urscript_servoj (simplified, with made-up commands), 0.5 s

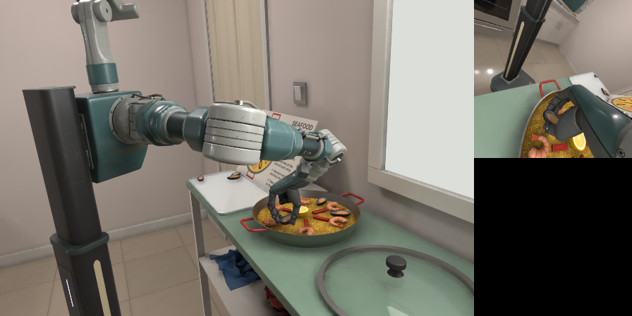R joints 81 108 -99 107 125 -81 -107, 252 -423 71, 0 1 -100, -11 99 1, 22, tips 15 26 125, 24 64 126, 6 64 125, -10 42 58, -22 41 52. Torso joints 703. Base. Camera -451 -848 475, 75 61 -27, 61 -79 -7
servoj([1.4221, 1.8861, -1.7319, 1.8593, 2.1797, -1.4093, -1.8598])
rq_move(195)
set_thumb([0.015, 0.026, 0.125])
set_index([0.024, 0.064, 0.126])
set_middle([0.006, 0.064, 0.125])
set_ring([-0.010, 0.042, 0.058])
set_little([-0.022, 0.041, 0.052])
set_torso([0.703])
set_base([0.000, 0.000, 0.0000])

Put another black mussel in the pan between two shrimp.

servoj([1.3980, 1.8615, -1.7862, 1.8386, 2.1771, -1.3448, -1.9029])
rq_move(234)
set_thumb([0.016, 0.036, 0.123])
set_index([0.023, 0.060, 0.125])
set_middle([0.006, 0.059, 0.124])
set_ring([-0.010, 0.042, 0.057])
set_little([-0.021, 0.041, 0.052])
set_base([0.000, 0.000, -0.0003])
